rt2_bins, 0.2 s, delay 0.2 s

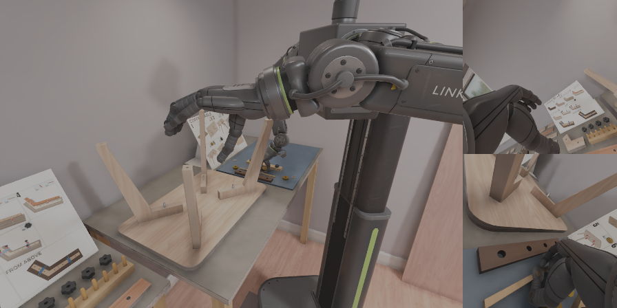R 174 -391 13, 2 0 -100, 100 0 2, 11, tips 13 21 91, 15 52 92, 5 37 57, -8 34 51, -18 33 47. L 419 380 480, 50 -15 -85, -81 26 -52, 67, tips 12 1 105, 17 -79 106, 3 -79 105, -11 -79 102, -23 -80 90. Base. Camera 394 726 605, -6 -92 -39, -100 7 -1

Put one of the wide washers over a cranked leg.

0 129 128 142 128 128 128 233 128 128 128 128 128 128 128 127 127 127 129 127 128 129 128 128 128 128 128 128 128 44 128 128 128 128 128 128 128 128 128 128 128 128 128 128 128 128 128 128
